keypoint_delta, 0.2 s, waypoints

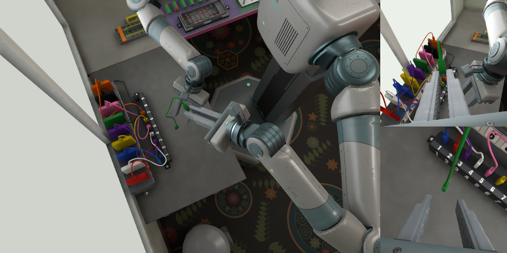R -33 1109 379, -24 91 -34, -82 0 57, 44. L 3 816 293, -67 56 49, 59 0 81, 11. Base. Camera 1226, 0 96 29, 100 0 0

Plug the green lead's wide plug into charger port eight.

R515509490471500508494499521 L500500500493500492506500509 B500500500
